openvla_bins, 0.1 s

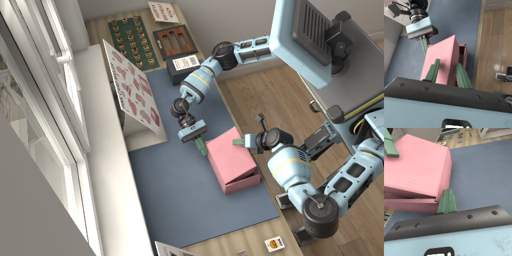R 52 98 1548, 49 86 -15, -85 44 -29, 0. L 185 55 1480, -52 7 85, 85 6 52, 39. Base. Camera 1326, -4 -62 -79

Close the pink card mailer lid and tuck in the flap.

128 128 128 128 128 128 3 130 131 132 124 119 135 84 128 128 128
